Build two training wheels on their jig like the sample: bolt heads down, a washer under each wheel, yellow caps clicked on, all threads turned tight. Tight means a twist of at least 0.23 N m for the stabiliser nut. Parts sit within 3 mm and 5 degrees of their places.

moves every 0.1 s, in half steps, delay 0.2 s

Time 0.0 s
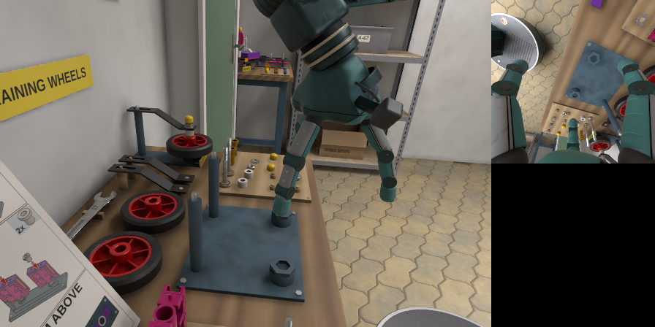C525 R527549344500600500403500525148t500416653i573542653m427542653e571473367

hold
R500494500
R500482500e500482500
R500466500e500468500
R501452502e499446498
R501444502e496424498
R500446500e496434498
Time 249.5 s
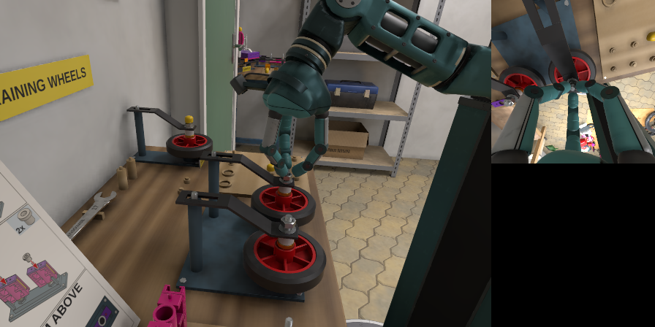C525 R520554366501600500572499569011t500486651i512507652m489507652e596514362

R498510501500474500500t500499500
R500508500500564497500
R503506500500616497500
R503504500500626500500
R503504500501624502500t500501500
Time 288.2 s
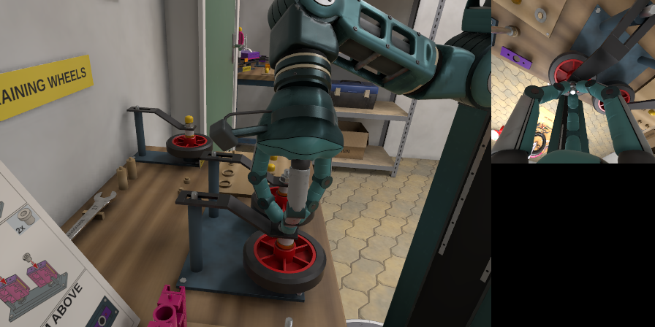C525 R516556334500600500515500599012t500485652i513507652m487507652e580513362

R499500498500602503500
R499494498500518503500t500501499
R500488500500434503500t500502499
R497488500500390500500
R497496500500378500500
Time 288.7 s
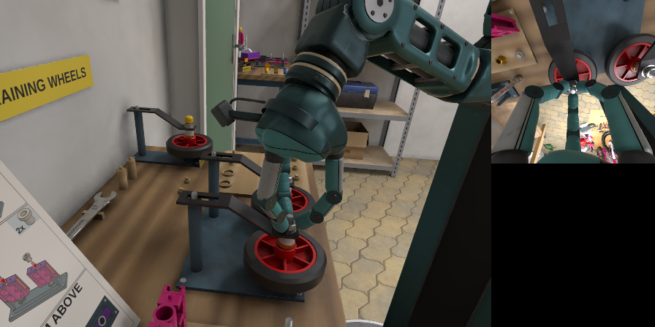C525 R516555334501600500569499572013t500485653i513507653m487507653e591514363

R496506501498376501500
R497512500498392501500
R499510498500474500500
R500506500502564499500t500499500
R501506502500614500500
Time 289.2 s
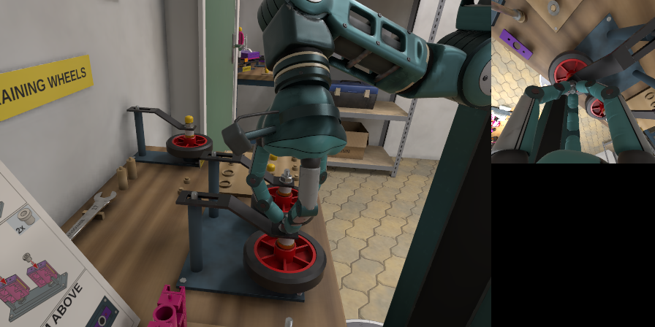C525 R516556334499600500479500598012t500486652i513507652m487507652e577513361

R501506502500626500500
R501504502500626500500
R499502498498612501500t500501500
R499494498500536503500
R500488500500448503500
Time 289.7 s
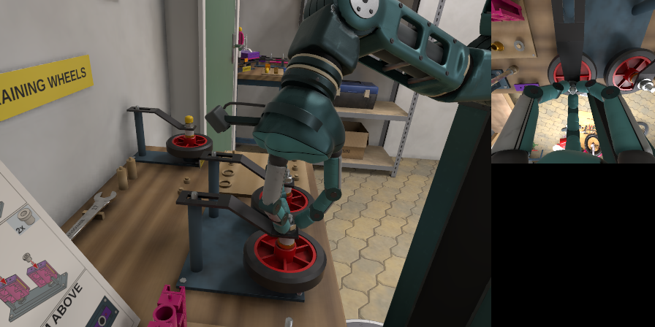C525 R516556334501600500569499572013t500484652i513507652m487507652e588514363

R498488501500396503500
R497494500498380501500
R497504500500376500500
R497512500500382500500
R497512500500456500500
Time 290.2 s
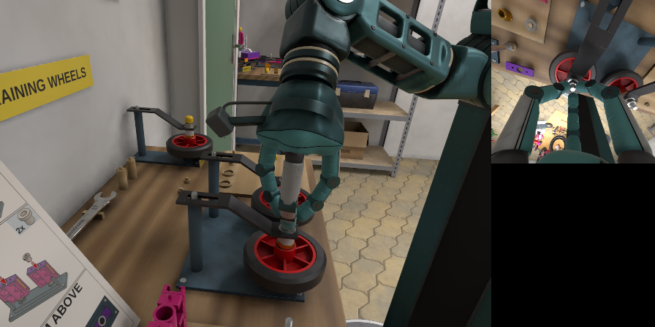C525 R516554334500600500517500599012t500485652i513507652m488507652e584514362

R499508498499550498500
R503506500500608500500
R504504502500624500500
R501502502500626500500
R500502500500622500500
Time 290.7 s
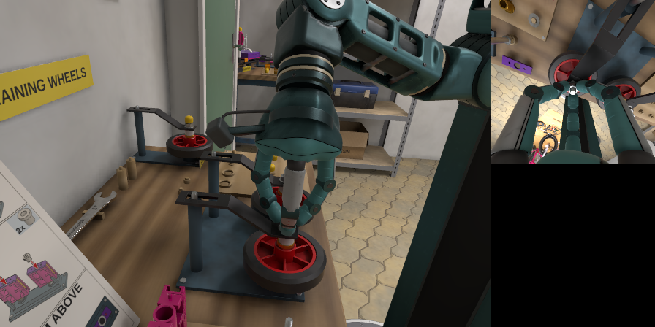C525 R516556334500600500528500596013t500485653i513507653m487508653e582513362

R499496498500554503500
R499488498500462503500
R498488501501402502500t500502500
R497492500498380501500t500501500
R497502500498376501500
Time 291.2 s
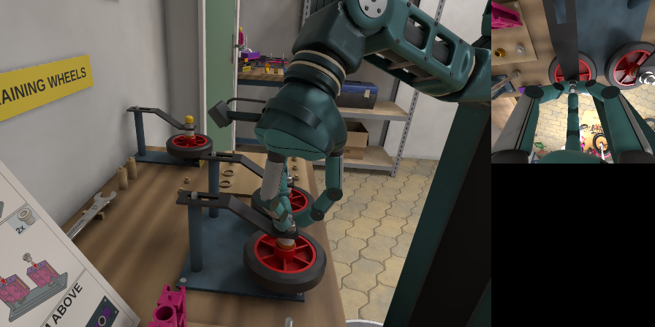C525 R516555334501600500560499580013t500485653i513507652m487507653e590514363

R497510500500376500500
R497512500500438500500
R499508498499534498500
R503506500500602500500t500499500
R504504502500624500500
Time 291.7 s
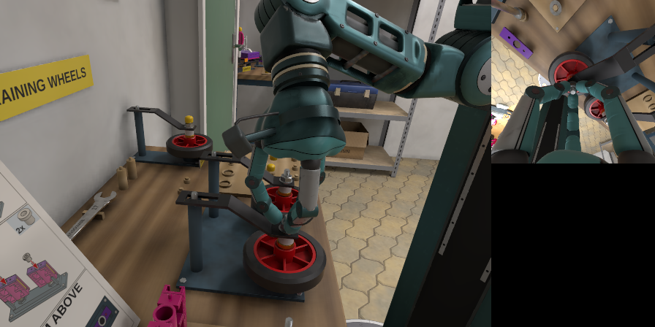C525 R516556334499600500480500598012t500486653i513507652m487507652e576513361

R501504502500626500500
R500502500500624500500
R499498498500570503500t500501499
R499490498500480503500t500502499
R498488501501410502500
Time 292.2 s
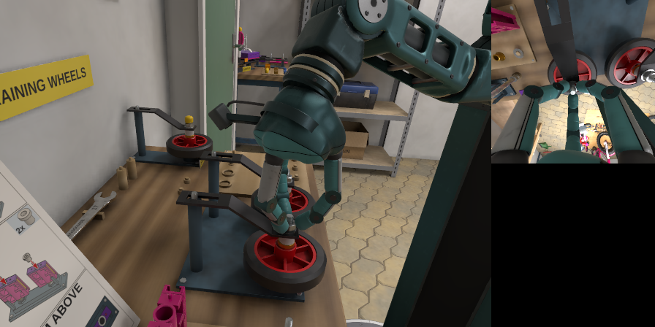C525 R516556334501600500577499564014t500484653i513508653m487507653e590514363

R498490501498382501500
R497496500498398501500
R496498498498444501500
hold
hold
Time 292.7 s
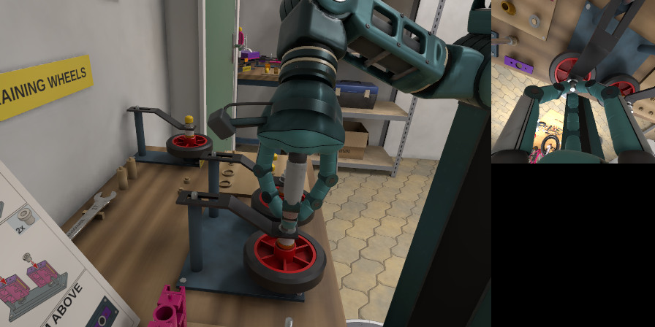C525 R516554334500600500514500599012t500486652i513507652m488507652e583514362

hold
R501508502502452499500
R498514501502418499500
R497512500500476500500
R499508498500566500500t500500501
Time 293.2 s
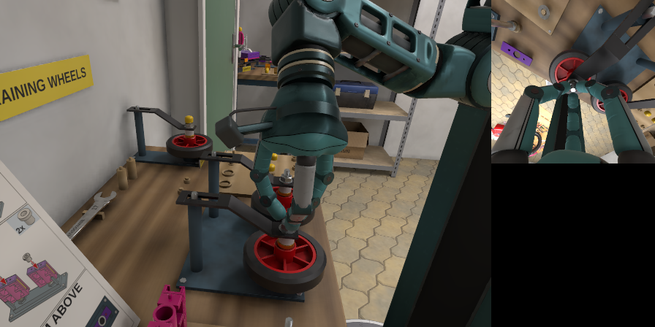C525 R516555334500600501490499600012t500486652i513507652m488507652e579513362

R503504500500616500500t500499501
R504504502500626500500
R503504500498624501500
R499502498498612501500
R499494498498536501500
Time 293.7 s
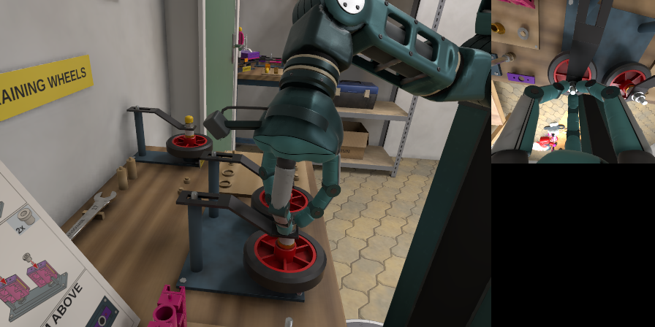C525 R516556334501600501553499585014t500484653i513507652m487507653e586514362

R499488498500448503500t500502499
R498488501501394502500
R498494501500380500500
R497502500500376500500
R497512500497382500500
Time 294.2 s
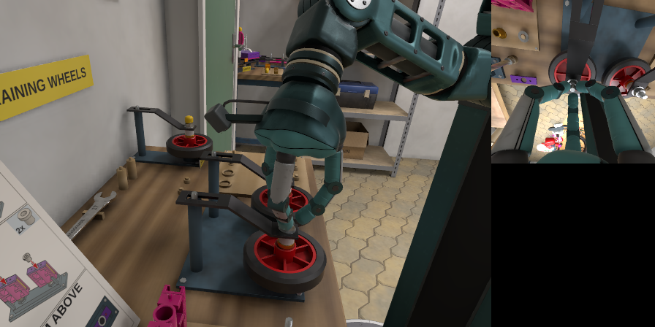C525 R516554334500600501538499592012t500486652i513507652m488507652e587514363

R497512500499456498500
R500508500500550500500
R503506500500608500500t500499500
R504504502500624500500
R501504502500626500500t500500501
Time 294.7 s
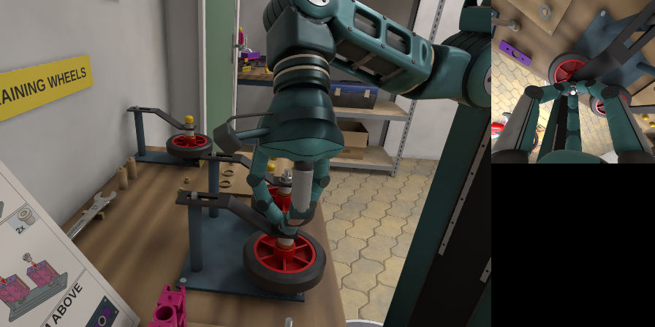C525 R516556334500600500497500600012t500486652i513507652m487507652e579513362

R499502498501620502500
R499496498500554503500
R499488498500464503500
R498488501500402500500t500502499
R498492501500380500500t500501499
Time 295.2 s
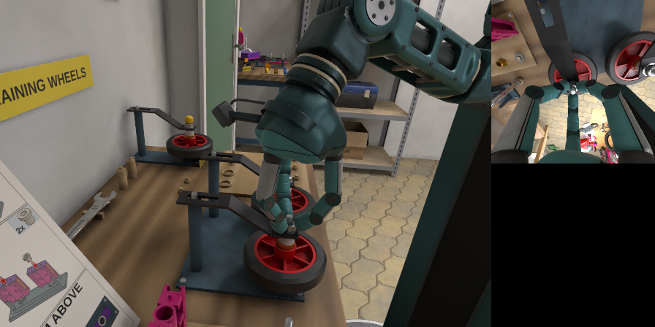C525 R516556334501600500574500567013t500484653i513508653m487507653e591514364

R497502500498376501500
R497510500498376501500
R497512500500438500500
R499508498500532500500
R503506500502600499500
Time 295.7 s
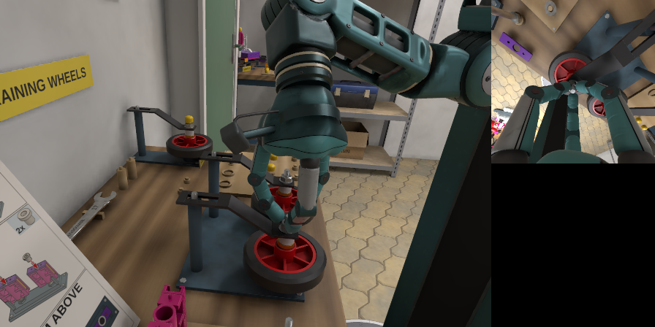C525 R516556334499600500480500598012t500486652i513507652m488507652e578513361

R504504502500624500500
R501504502500626500500
R500504500500622500500
R497498500500570503500
R499490498500480503500
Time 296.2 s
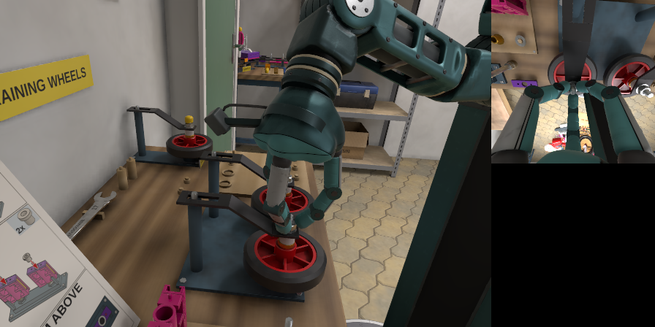C525 R516556334501600500563499577013t500485652i513507652m487507652e588514363

R500488500500412500500
R498492501498384501500
R496500501498376501500
R497508500498374501500
R499512498500420500500
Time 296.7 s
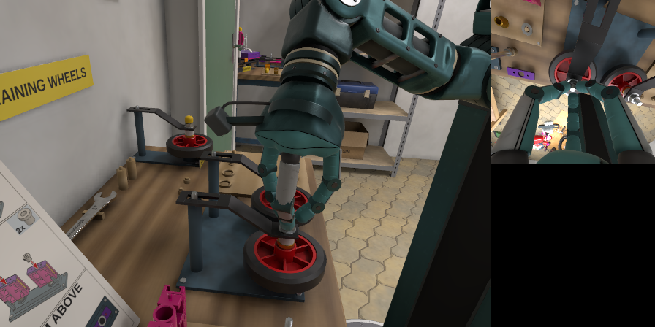C525 R516555334500600500526500597012t500486652i513507652m488507652e585514362

R500510500500514500500
R500506500502590499500
R501504502500622500500
R501504502500626500500
R500504500500624500500
